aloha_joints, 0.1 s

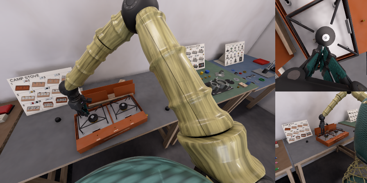R joints 125 -4 48 101 -53 -47 17, 624 193 119, 1 0 -100, -87 50 0, 5. Torso joints 678. Base. Head -18 43. Camera 130 -26 692, 70 -23 -68, -31 -95 0
[2.177, -0.073, 0.838, 1.766, -0.926, -0.823, 0.288, 0.05, 0.678, 0.000, 0.000, 0.000, -0.312, 0.744]

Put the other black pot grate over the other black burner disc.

[2.173, -0.078, 0.832, 1.765, -0.927, -0.817, 0.290, 0.00, 0.678, 0.000, 0.000, 0.000, -0.312, 0.744]
